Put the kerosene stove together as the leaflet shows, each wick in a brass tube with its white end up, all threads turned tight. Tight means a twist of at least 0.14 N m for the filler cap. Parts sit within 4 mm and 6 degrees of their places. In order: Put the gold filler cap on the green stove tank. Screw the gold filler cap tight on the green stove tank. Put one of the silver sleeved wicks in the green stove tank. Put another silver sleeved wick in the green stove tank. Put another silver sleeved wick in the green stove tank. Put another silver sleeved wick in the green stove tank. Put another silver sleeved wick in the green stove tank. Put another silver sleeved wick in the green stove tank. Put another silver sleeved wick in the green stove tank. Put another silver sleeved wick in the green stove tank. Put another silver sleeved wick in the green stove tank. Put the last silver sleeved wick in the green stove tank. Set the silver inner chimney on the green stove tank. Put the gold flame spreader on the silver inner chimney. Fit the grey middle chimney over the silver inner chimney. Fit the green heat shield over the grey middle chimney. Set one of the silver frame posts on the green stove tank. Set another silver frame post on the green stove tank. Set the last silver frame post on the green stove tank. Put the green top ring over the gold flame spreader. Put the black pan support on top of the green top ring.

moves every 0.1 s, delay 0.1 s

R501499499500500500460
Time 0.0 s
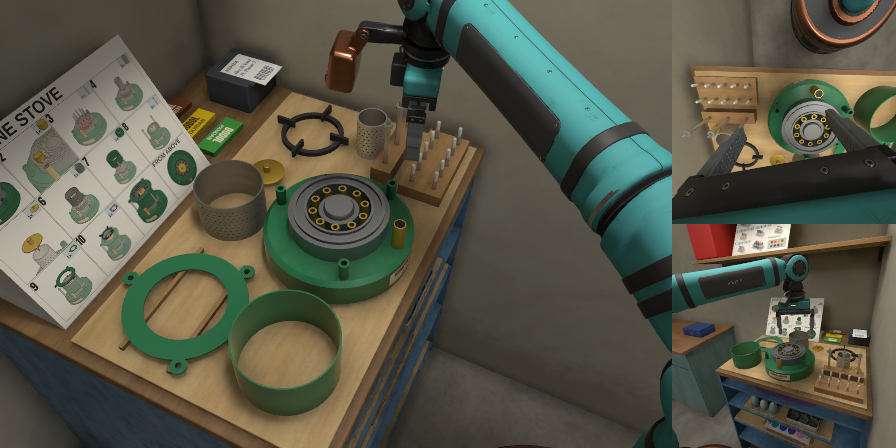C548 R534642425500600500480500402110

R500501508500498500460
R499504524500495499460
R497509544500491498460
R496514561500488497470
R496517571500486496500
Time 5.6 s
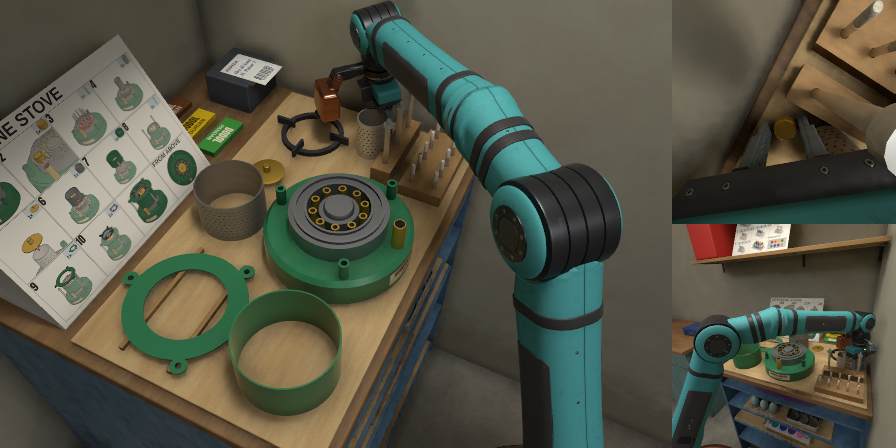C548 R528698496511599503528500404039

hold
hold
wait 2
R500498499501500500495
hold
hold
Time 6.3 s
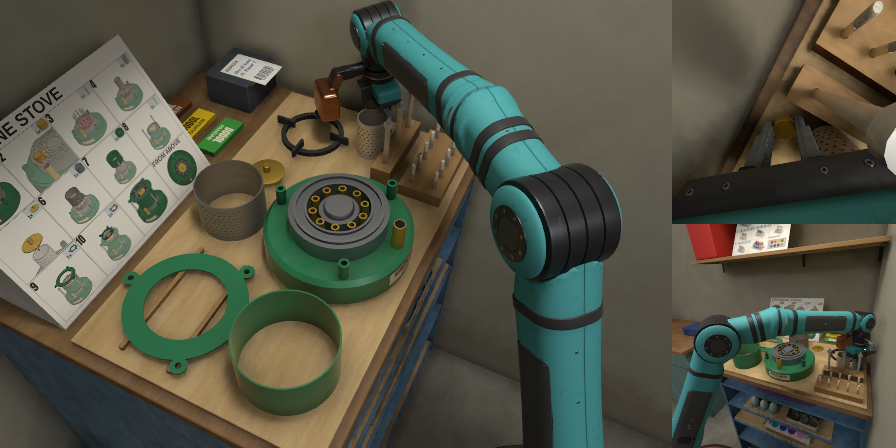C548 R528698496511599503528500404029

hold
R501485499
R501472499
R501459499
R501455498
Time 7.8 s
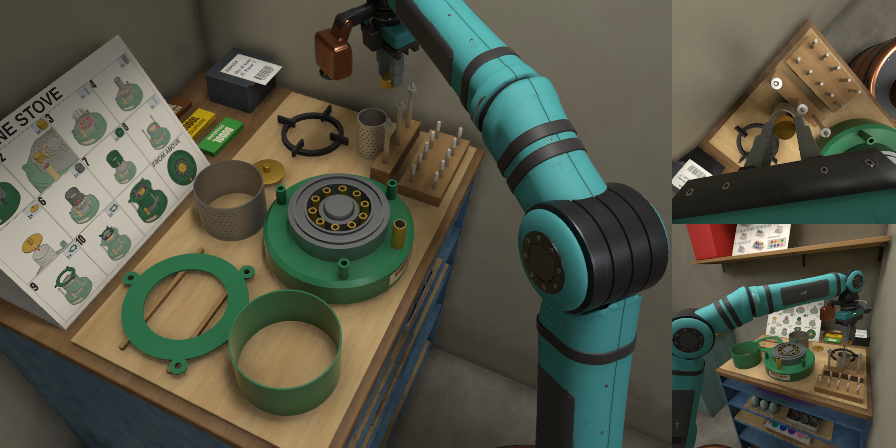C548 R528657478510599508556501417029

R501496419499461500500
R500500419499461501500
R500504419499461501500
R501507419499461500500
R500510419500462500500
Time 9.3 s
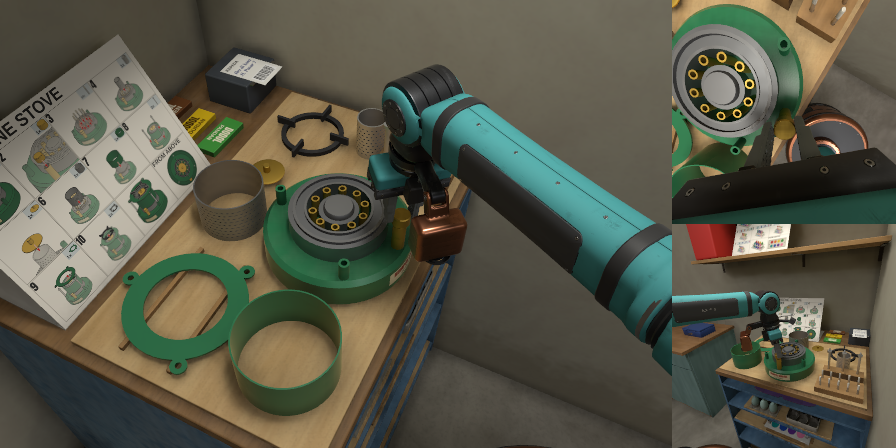C548 R528668406497599511597500525029

hold
R501501499
R500504500
R500507500
R500508500
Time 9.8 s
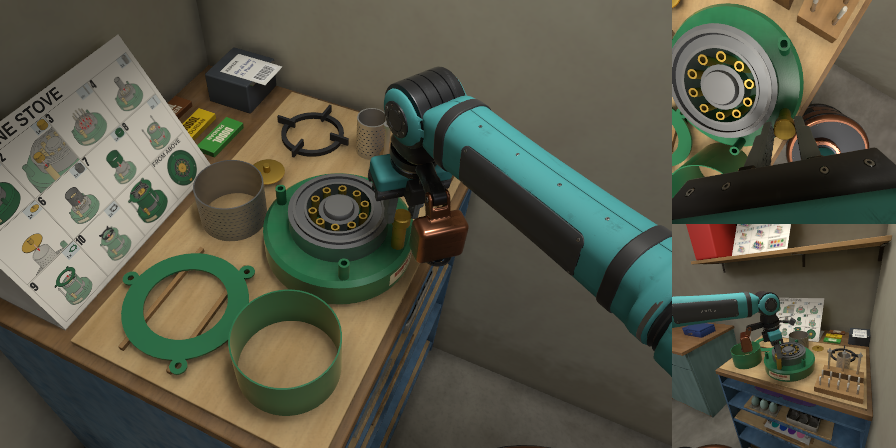C548 R528669406496599512597501525029

R501506499
hold
hold
R502500499500513500500
R503500499500527500500
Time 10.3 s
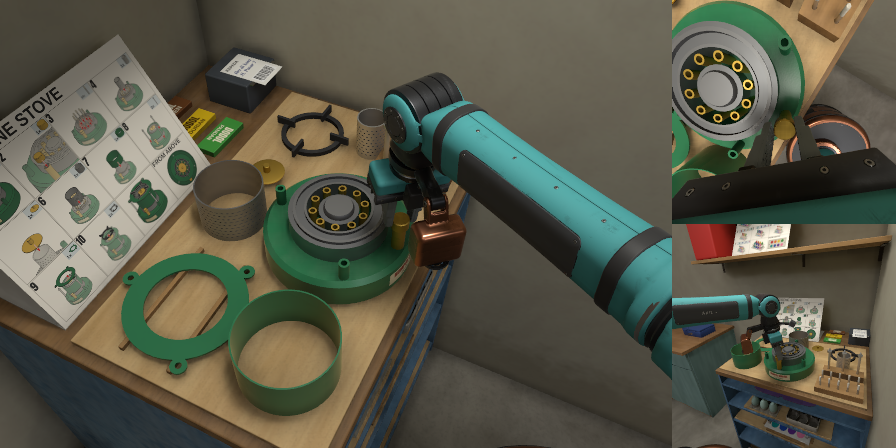C548 R528671406496599512597501525029

R503500499500537500500
R503500498500540500500
R503500498500541500500
R503500498500541500500
R503500498500541500500
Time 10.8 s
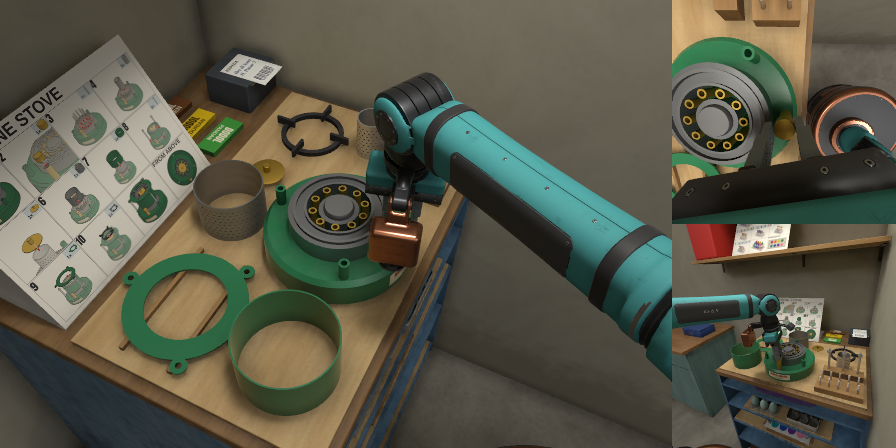C548 R529671406503599512596501473029

R503500498500541500500
R503500498500541500500
R503500497500541500500
R503500497500541500500
R502500497500541500500
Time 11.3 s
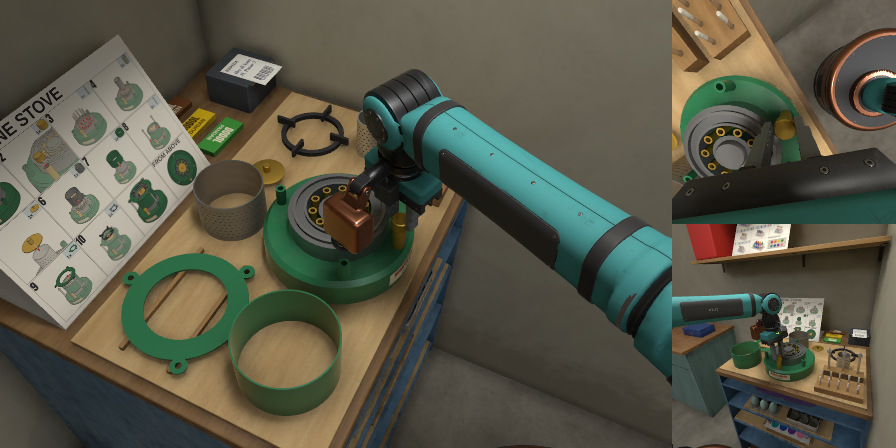C548 R529671406509599509565501424029

R502500497500541500500
R502500497500541500500
R502500497500541500500
R502500497500542500500
R502500497500542500500
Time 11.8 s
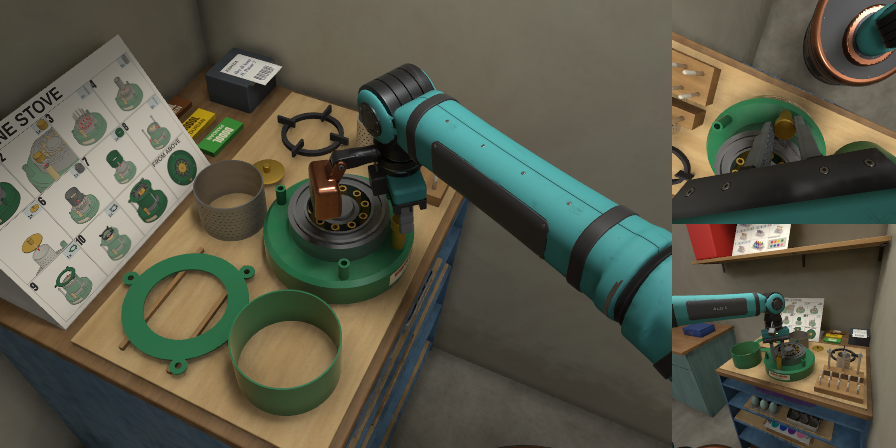C548 R529671405512599502512501401029

R501500497500539500500
R501500498500528500500
hold
hold
hold
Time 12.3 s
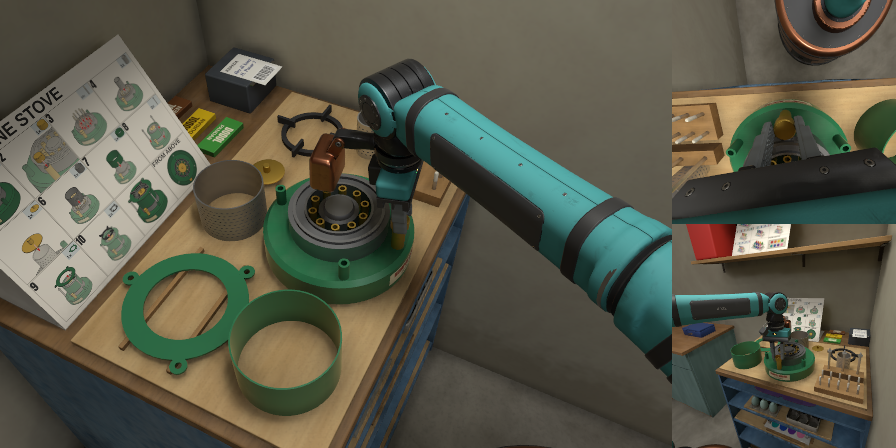C548 R529671405511599497471500404029

hold
R502500498500500499510
R502500498500500499509
hold
hold
R500498499
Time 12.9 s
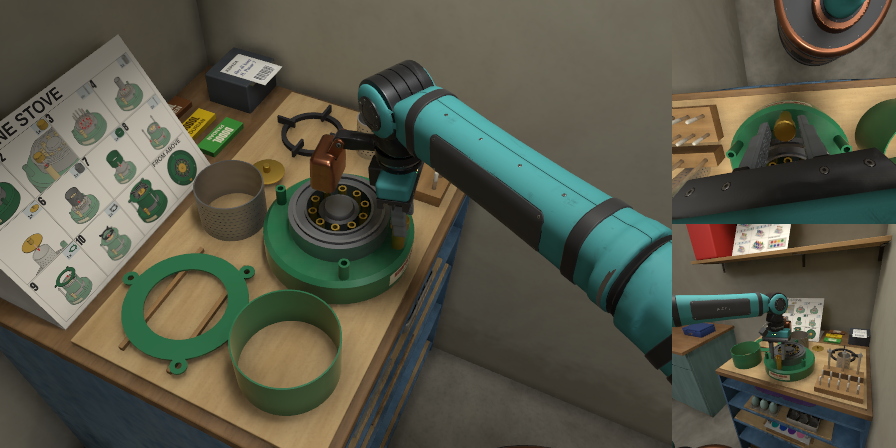C548 R530672405512599497470500405038

hold
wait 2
R501499499500478502500
R500500500500455503500
R500500499500438504500
R499499500500432504500
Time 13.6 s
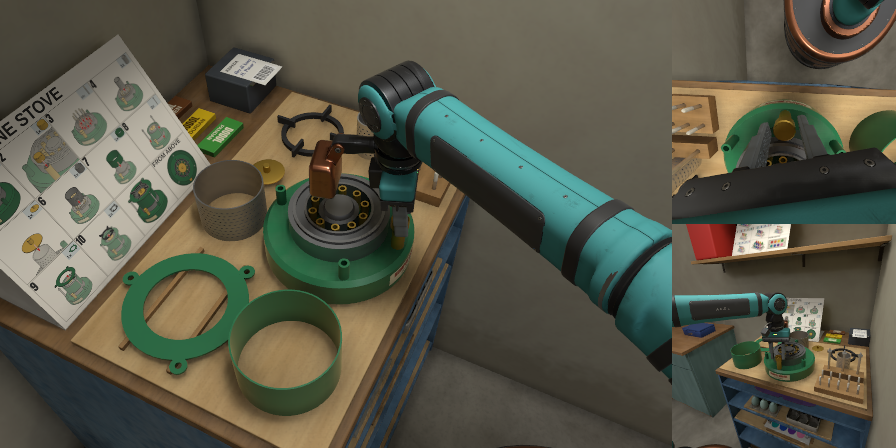C548 R530672405511599499490500401038

R499499499499431504500
R499500499498432503500
R499500500497433503500
R499500500496433502500
R499500500496433502500
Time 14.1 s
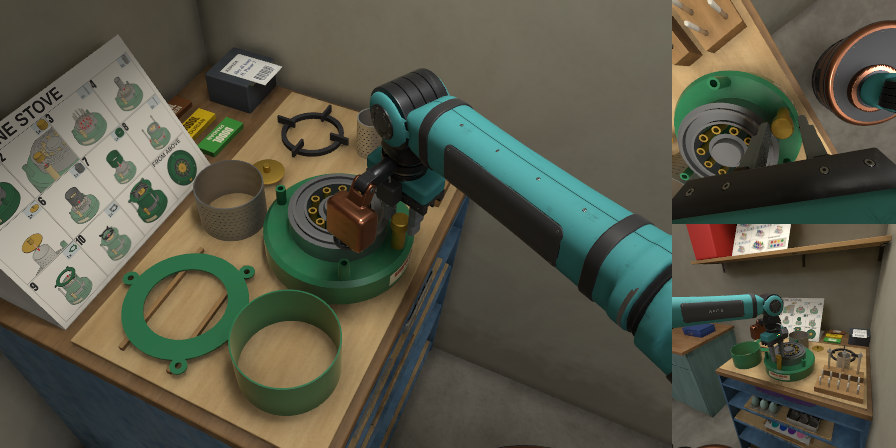C548 R529672405503600504577500436038

R499500499496432501500
R500499499497439500500
R500499499498459500500
hold
hold
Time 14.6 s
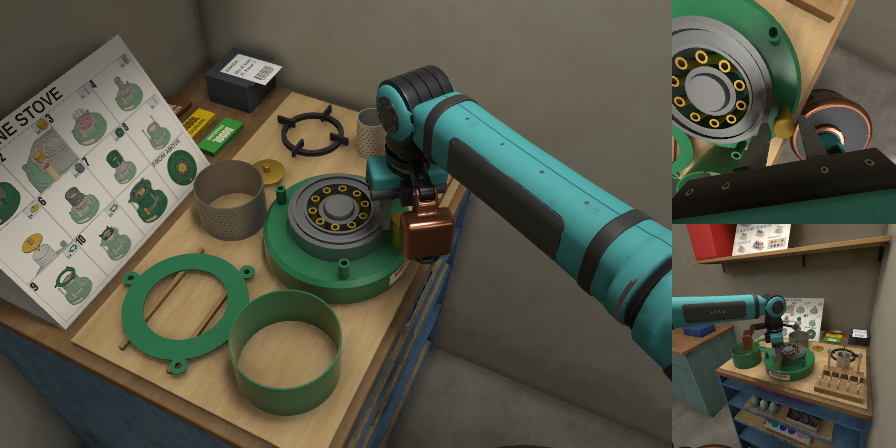C548 R528672405500600500598500520038

hold
hold
R501499499500500500486
hold
hold
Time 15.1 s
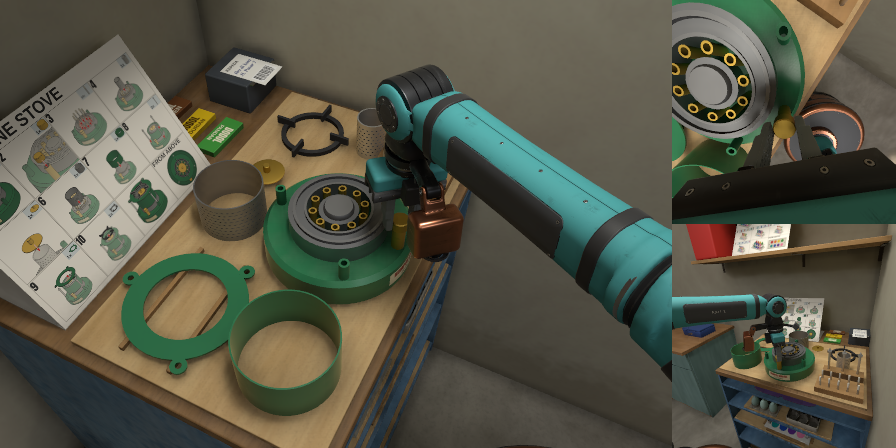C548 R528672405500600500597500525029

hold
R500499499500502500500
R500499499500518500494
R500500499500540500500
R500501499500558500500
R500501499500567500500
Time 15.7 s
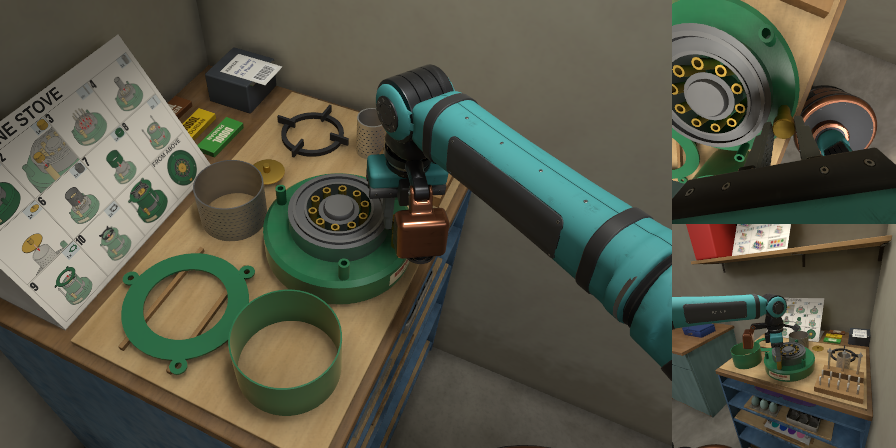C548 R528672405500600500600500499029

R500501499500570500500
R500501499500571500500
R500500499500571500500
R500500499501571500500
R500500499501571500500
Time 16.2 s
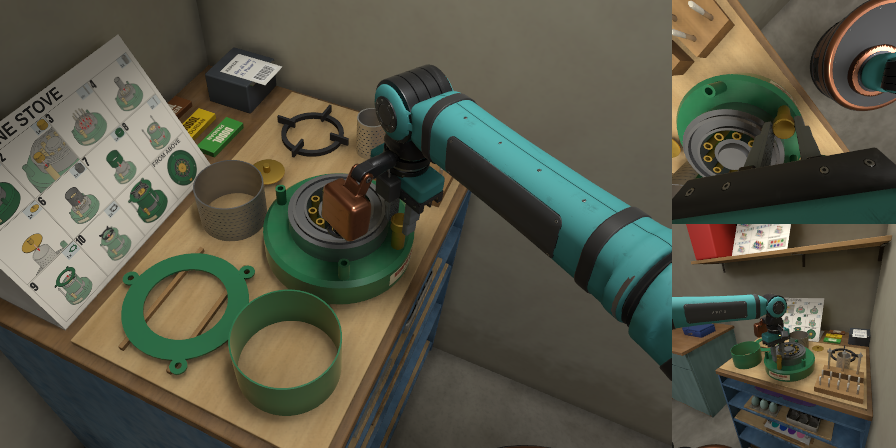C548 R528673405500600499553499415029

R500500499501571500500
R500500499501571501500
R500500499501571501500
R500500499501571500500
R500500499501571500500
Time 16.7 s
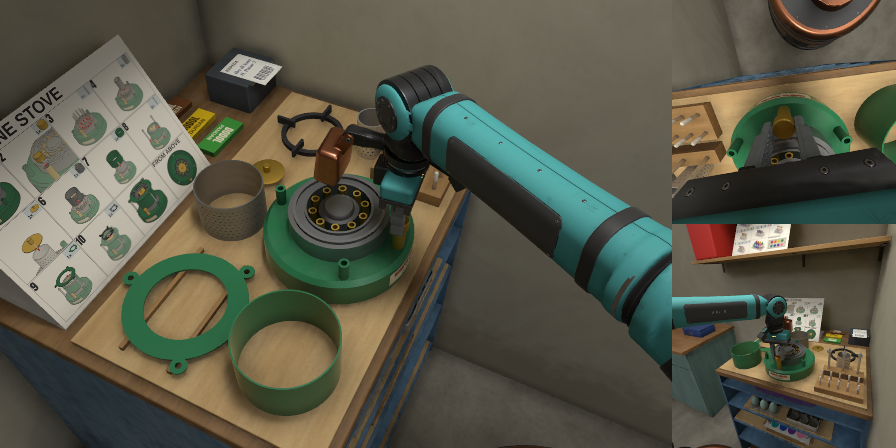C548 R528673405500600499456500410029

R501500499501571500500
R500500499501571500500
R500500499501570500500
R500500499500570500500
R500500499500571500500
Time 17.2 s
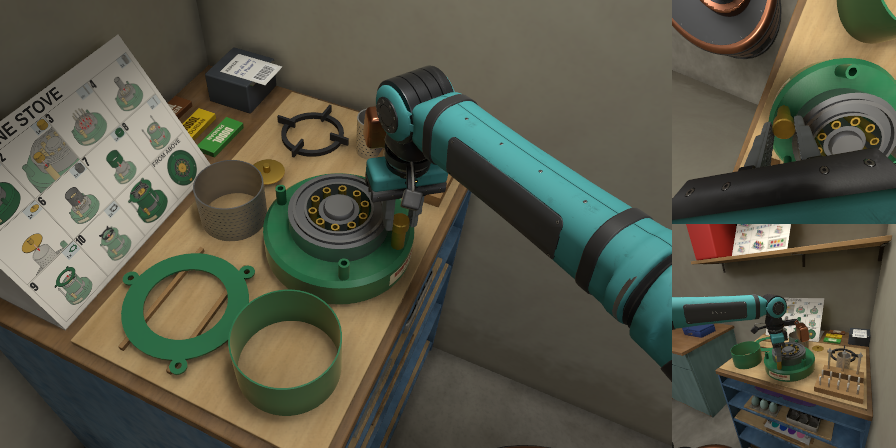C548 R528673405500600500400500491029

R500500499500571500500
R500500499500571499500
R500500499500571499500
R500500499500571500500
R500500499500571500500
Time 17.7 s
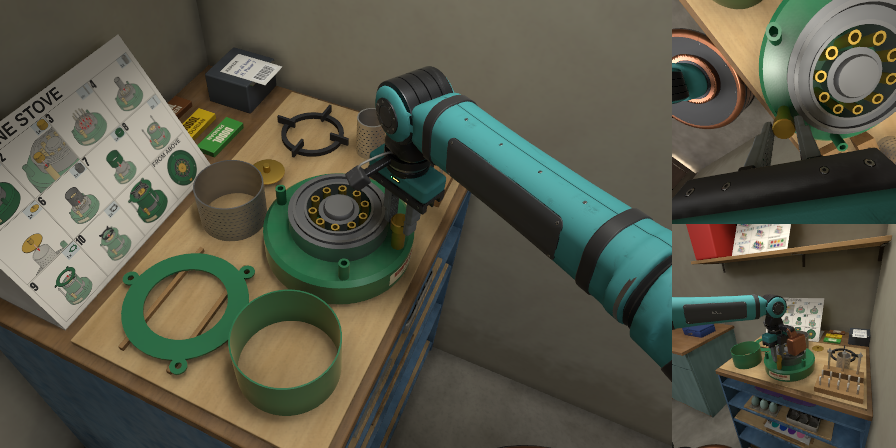C548 R528673405500600500440500580029

R500500499500571500500
R500500499500571500500
R500500499500571500500
R500500499500570500500
R500500499500564501500
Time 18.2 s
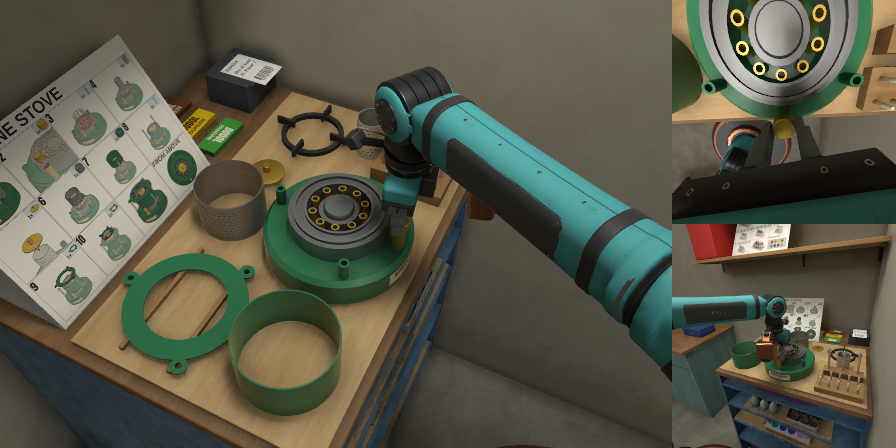C548 R528673405501600500537500593029

R500500499500544501500
hold
hold
hold
hold
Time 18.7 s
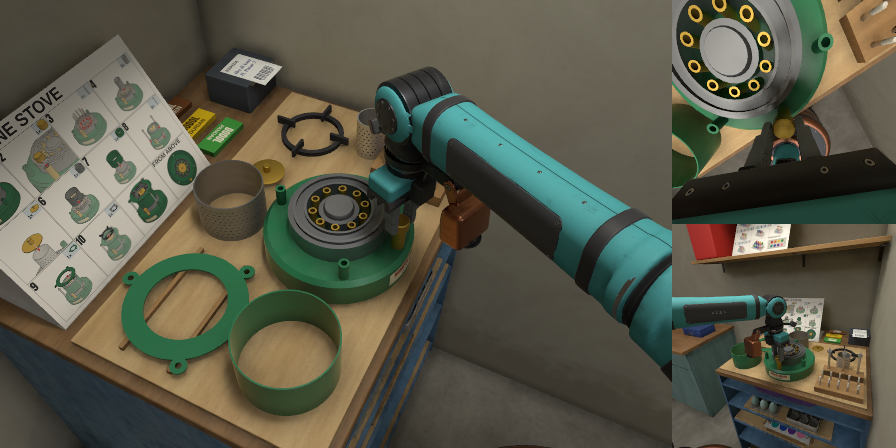C548 R528673405500600500576500565029

R500500499500500500510
R500500499500500500509
hold
hold
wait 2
R501498499500478501500
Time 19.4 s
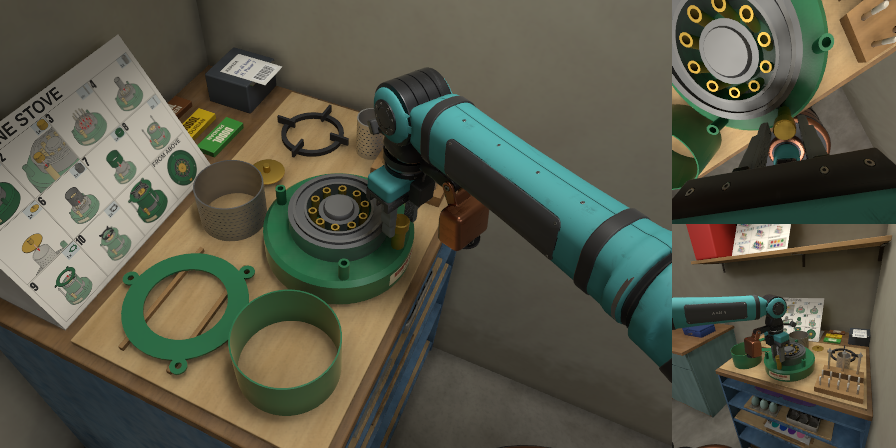C548 R528674405500600500576500565038

R501498499500455501500
R501499499500437500500
R501499499500432500500
R501499499500430500500
R501498499500430500500
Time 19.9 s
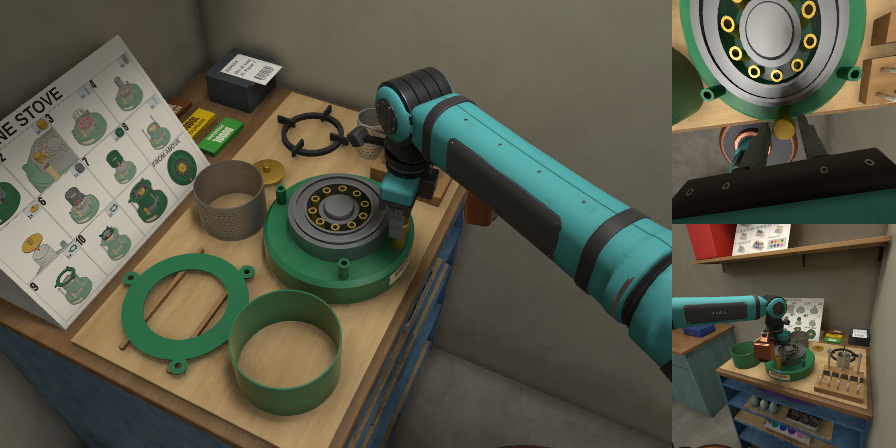C548 R528673405500600500526500596038

R501498498501430500500
R500499498501430500500
R501499498501430500500
R501499499500430500500
R501498499500430500500
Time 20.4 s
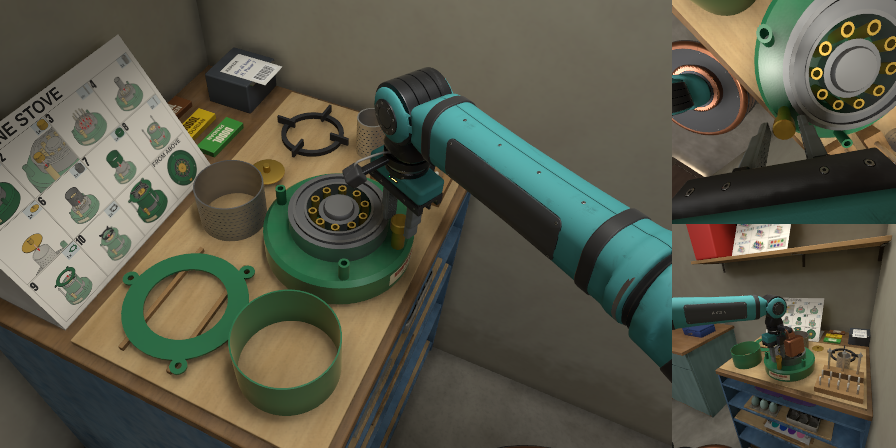C548 R528673405500600500432500573038

R501498499500429500500
R501499499500429501500
R501499499500430501500
R501499499500430501500
R501498499500430500500
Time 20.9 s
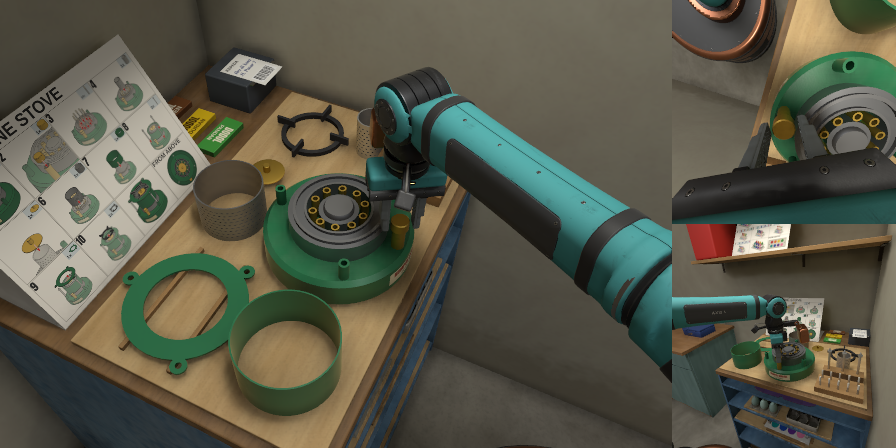C548 R528673405500600500402500480038

R501498499500430500500
R500498499500430500500
R500499499500430501500
R501499499500430501500
R501499499500430500500
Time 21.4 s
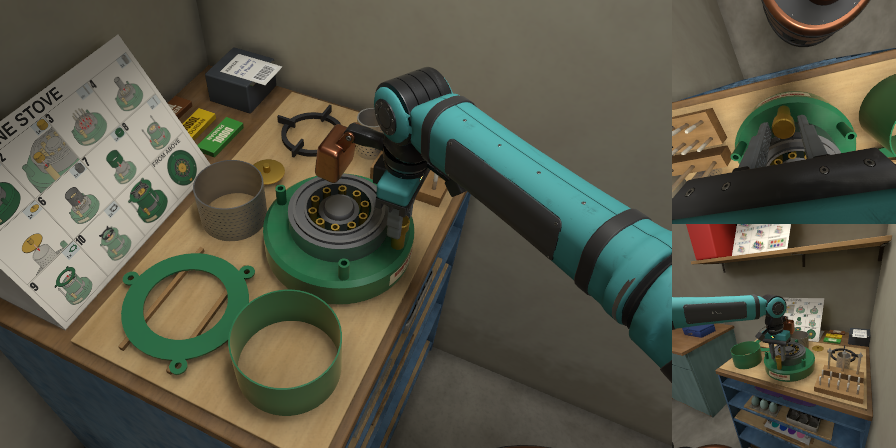C548 R528673405500600500466500406038

R501499499500430500500
R501499499500430500500
R501499499499430500500
R501498499499430500500
R500498499500430500500
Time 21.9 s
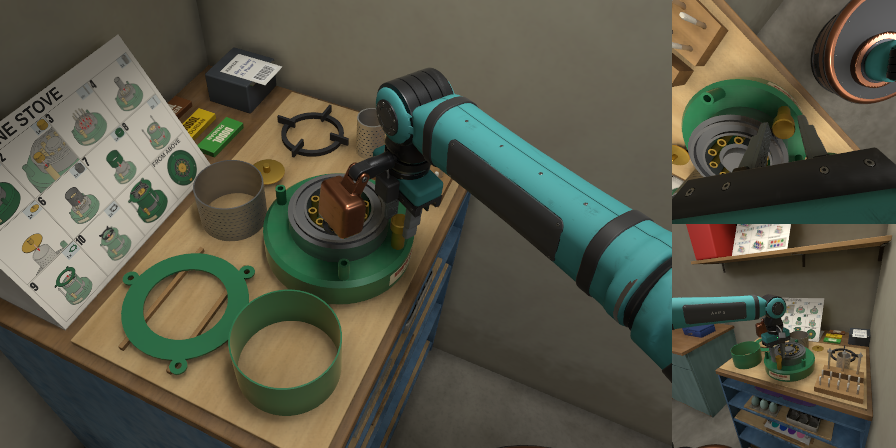C548 R528673405500600500562501421038

R500498499500430500500
R501499499500429500500
R501499499500440499500
R501499499500461500500
hold
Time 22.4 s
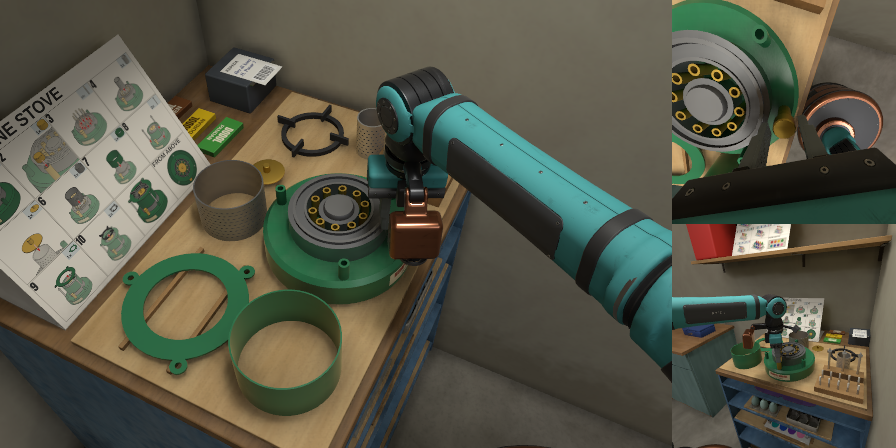C548 R528673405500600500600500510038

hold
hold
hold
R501499499500500500486
hold
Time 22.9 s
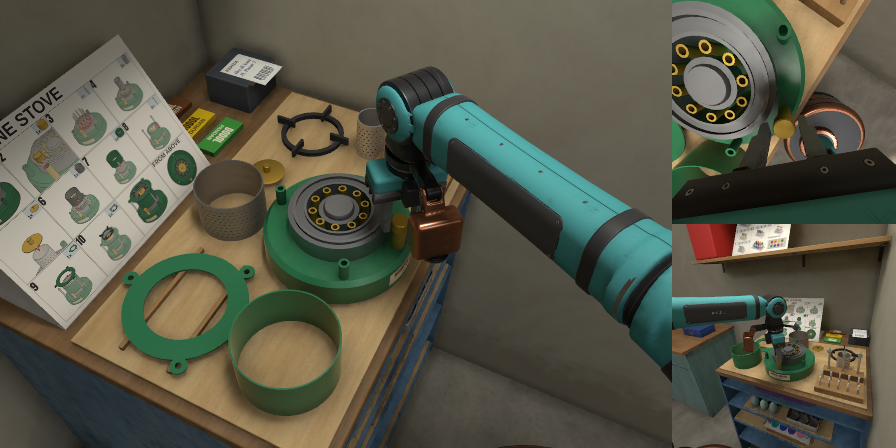C548 R528673405500600500597501525038

hold
hold
R500499499500503500500
R500499499500521500494
R500500499500542500500
R500500499500559500500
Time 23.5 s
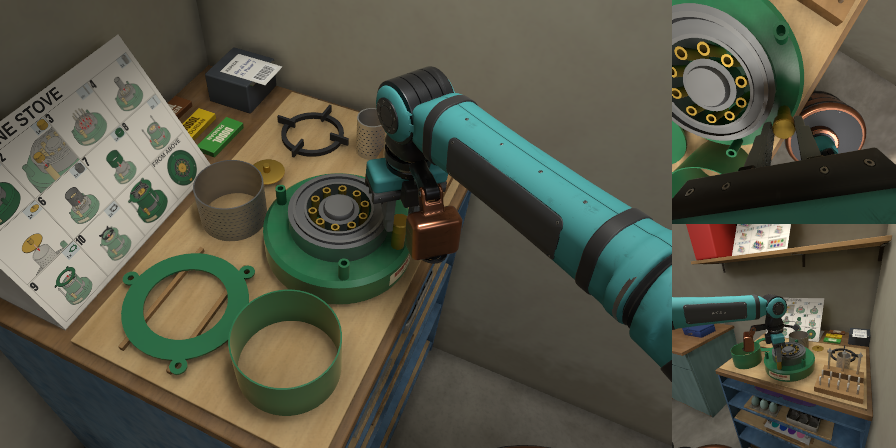C548 R528673405500600500598500519029

R500501499500567500500
R501500499500570500500
R501500499500570500500
R501500499500570500500
R501500499500570500500
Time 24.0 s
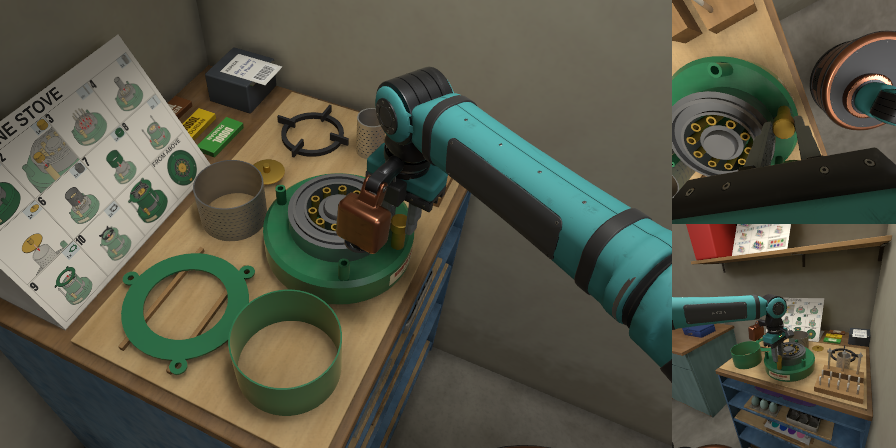C548 R528673405500600500574500433029

R501500499500570500500
R501500499500570500500
R501500499500570500500
R501500499500571500500
R501500499501571500500
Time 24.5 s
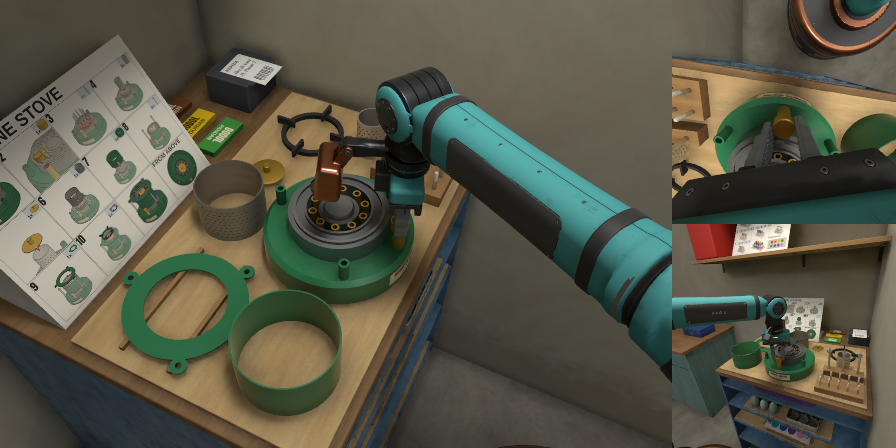C548 R528673405500600500483500402029

R501500499500570500500
R501500499500570499500
R501500499500570499500
R501500499500570499500
R501500499501570500500
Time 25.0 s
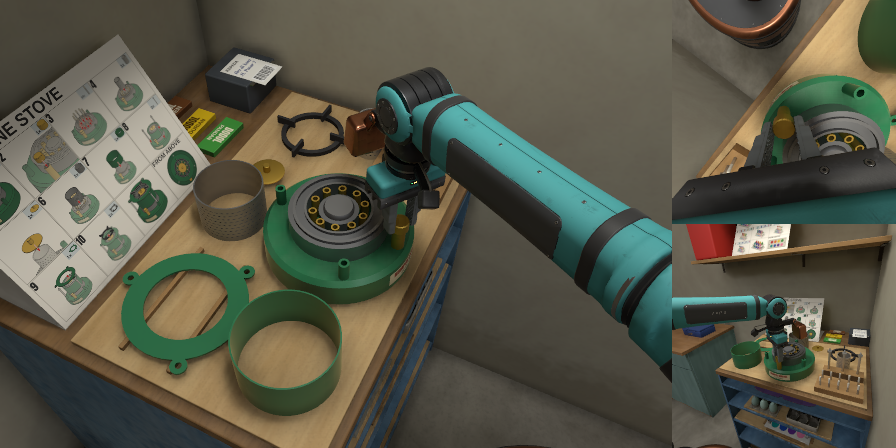C548 R528674405500600500407500463029

R501500499500570499500
R500500499500571499500
R500500498500571499500
R500500499500570499500
R500500499500570500500
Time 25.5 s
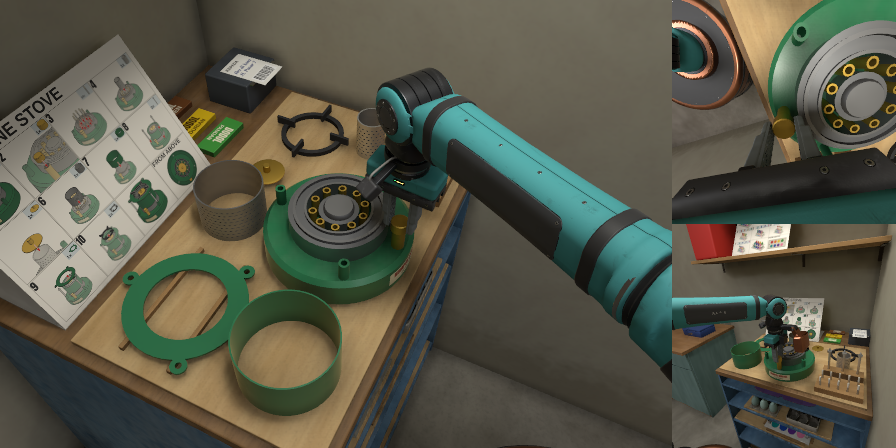C548 R528674405500600500420500560029

R500500499500570500500
R500500499500570500500
R500500499500570500500
R500500499500570500500
R500500499500570500500
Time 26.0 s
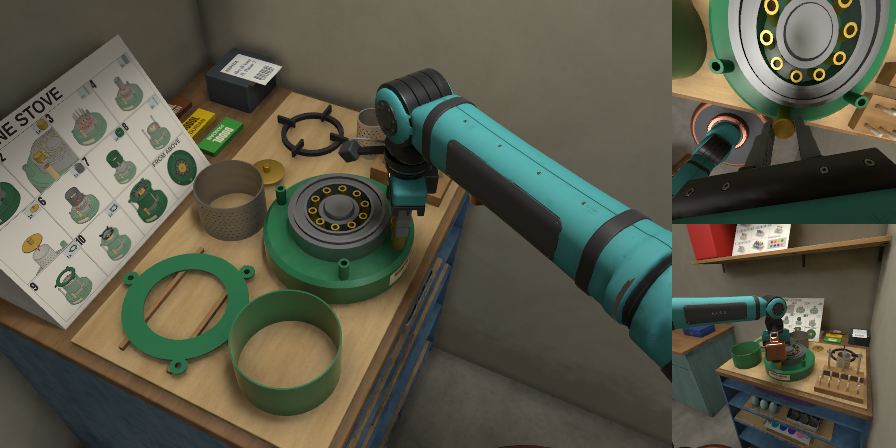C548 R529674405500600500509500600029

R500500499500562501500
R500500499500541501500
hold
R500500499500507500500
hold
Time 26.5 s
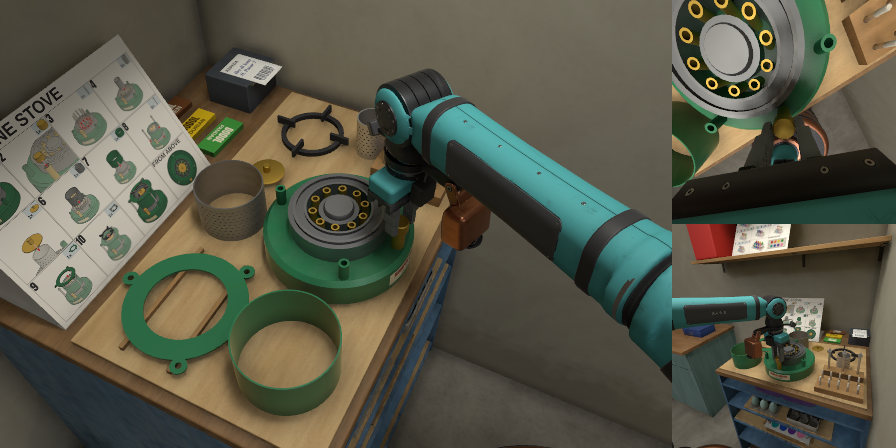C548 R528674405500600500575500566029

hold
hold
R500500499500499501510
R500500499500499501509
hold
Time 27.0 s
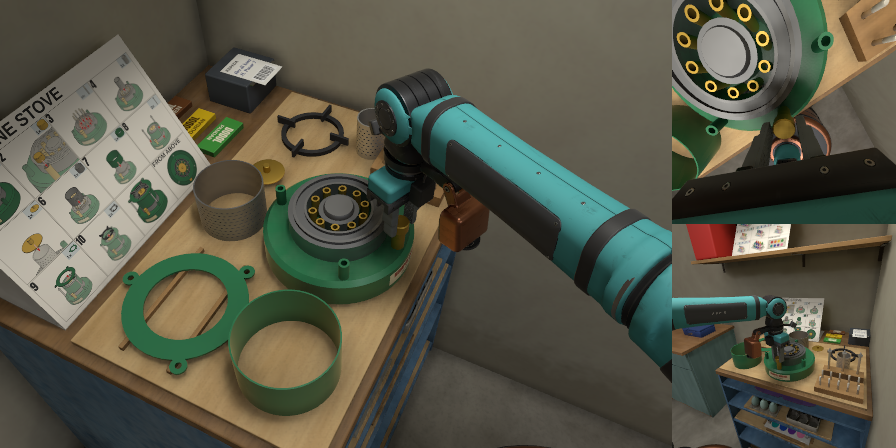C548 R528674405500600500576500565039

hold
R501498499500500500500
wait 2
R501499499500478500500
R501499499500455500500
R501499499500438500500
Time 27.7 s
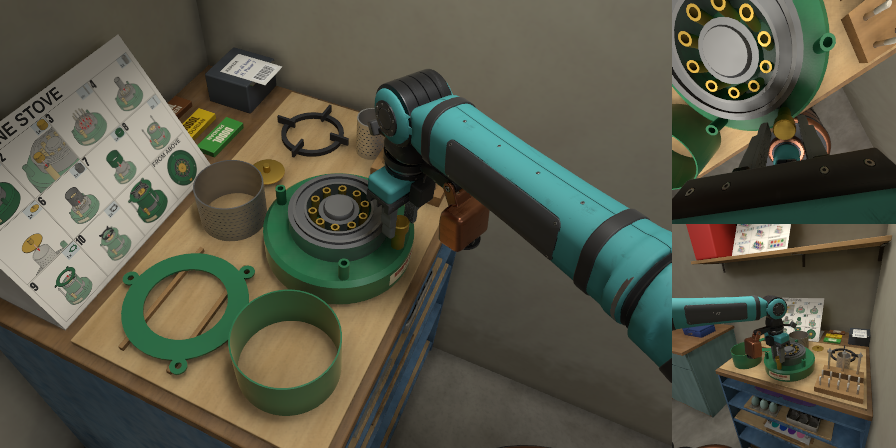C548 R528674405500600500573500569038

R501498499500432500500
R501498499500431500500
R501498498501431500500
R501499498501431500500
R501499498500431501500
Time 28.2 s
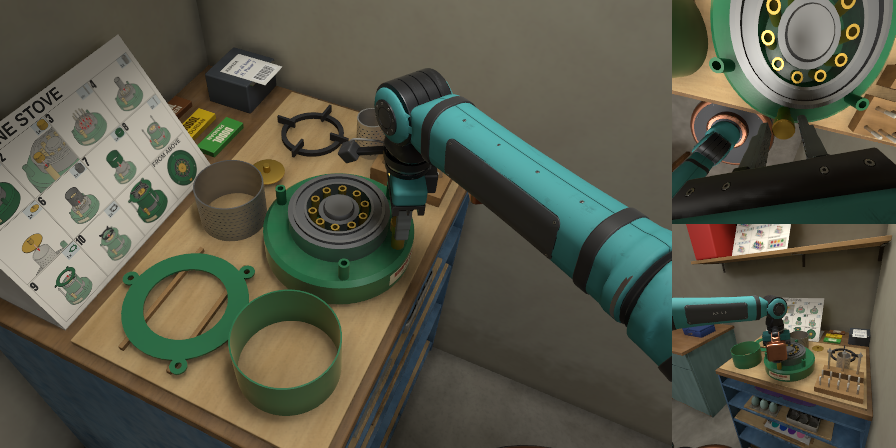C548 R528674405500600499487501599038

R501499499500430500500
R501499499500430500500
R500498499501431500500
R501498499500431501500
R501498499500431501500
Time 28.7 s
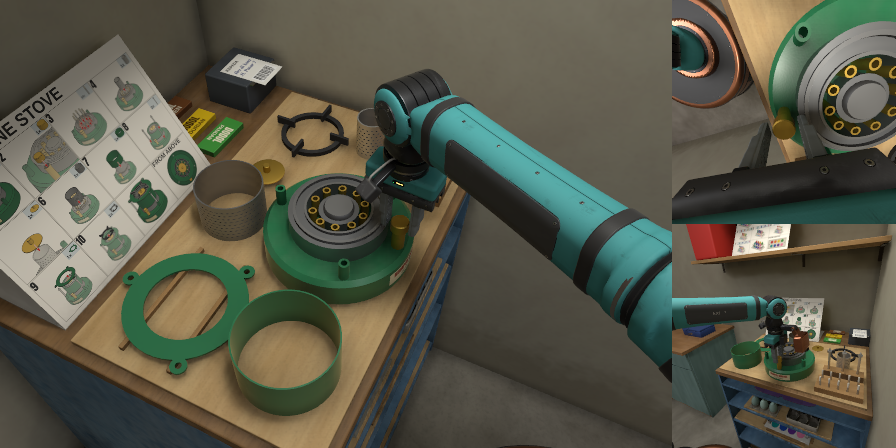C548 R528674405501600500409501542038

R501499499500431501500
R501499499500431500500
R501499499500431500500
R501499499500430500500
R501498499500430501500
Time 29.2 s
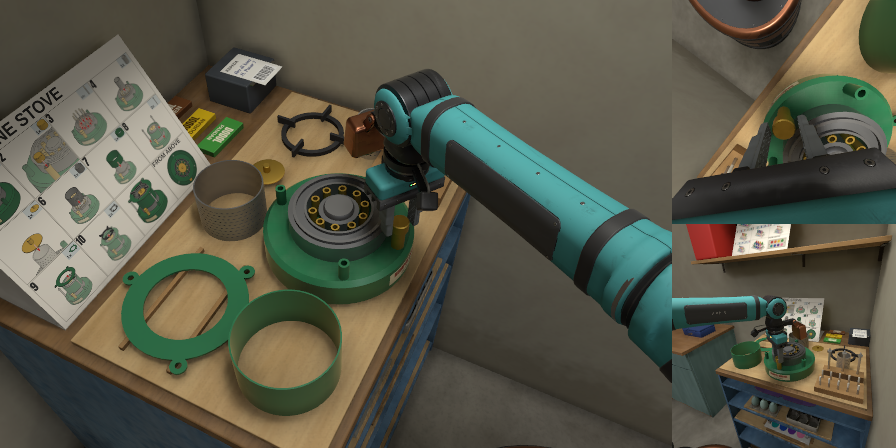C548 R528674405501600500416501446038

R501498499500431501500
R501498499500431501500
R500499499500431500500
R500499499500431500500
R500499499500431500500
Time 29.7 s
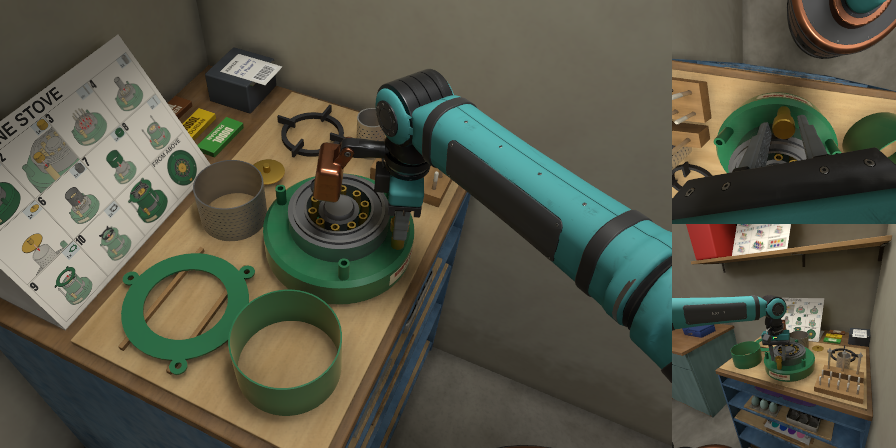C548 R528674405500600500501500400038

R501499499500431500500
R501499499500430500500
R501499499500430500500
R501498499499430500500
R501498499500431499500
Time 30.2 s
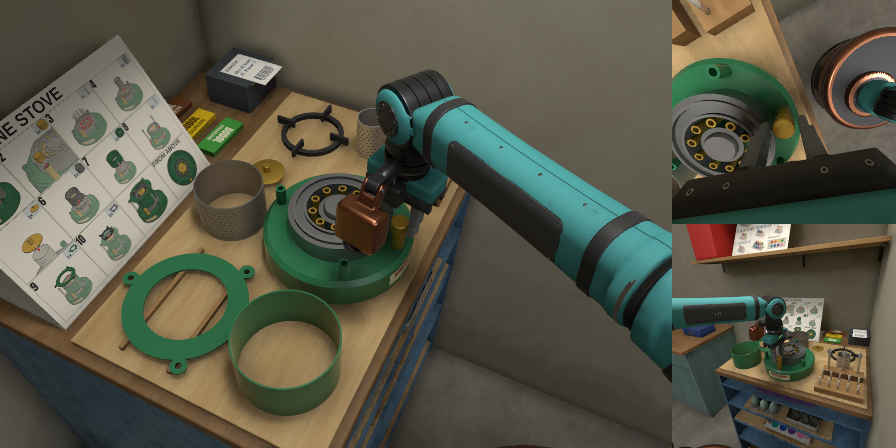C548 R528674405500600501585501447038

R501498499500441499500
R500499499500462500500
hold
hold
hold
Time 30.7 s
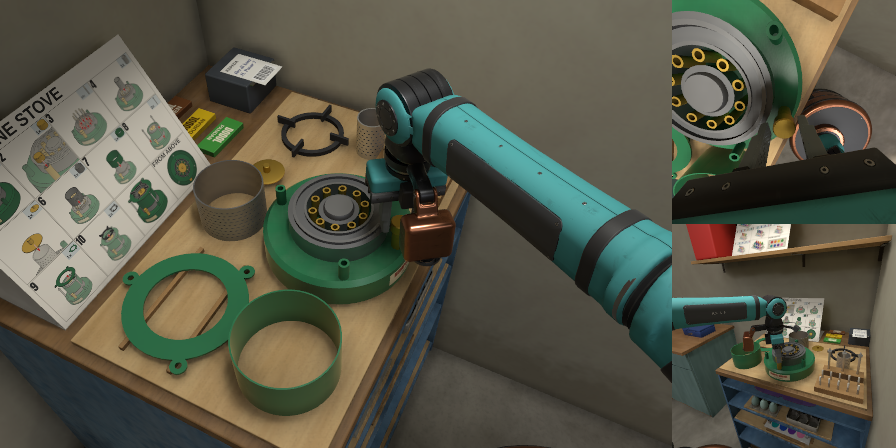C548 R528674405500600500598500517038

hold
R501499499500500500483
hold
hold
hold
